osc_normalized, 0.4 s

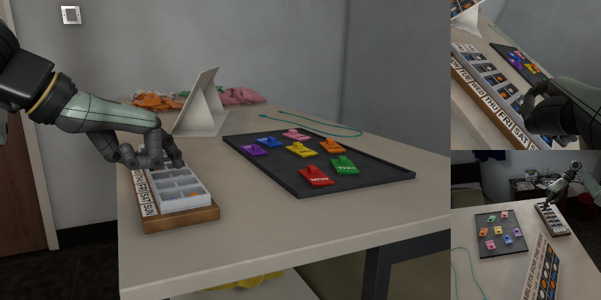R 418 -266 41, 20 8 -98, 90 37 21, 0, tips 41 93 113, 37 130 145, 7 48 77, -13 45 71. Base. Camera 448 -745 230, 20 94 -29, 98 -22 -3

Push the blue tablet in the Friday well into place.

[-0.180, -0.039, 0.053, 0.000, 0.000, 0.000, 1.00, 0.000, 0.000, 0.000, 0.000, 0.000, 0.000, 0.000, 0.000, 0.000, 0.000, 0.000, 0.000, 0.000, 0.000, 0.000]
